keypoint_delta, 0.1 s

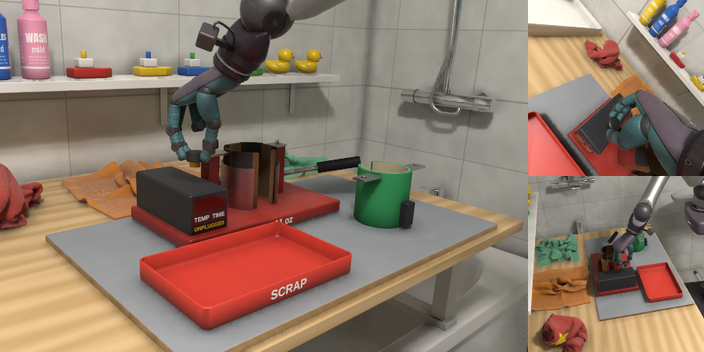R -99 169 741, 1 100 -1, -87 2 50, 21, tips 15 29 124, 24 65 125, 6 66 125, -10 43 56, -22 42 51. Camera 324, 1 26 96, 100 -4 0

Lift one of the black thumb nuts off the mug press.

R500524500482501507512499499t502516496i499491498m499493498r500499500l501499501
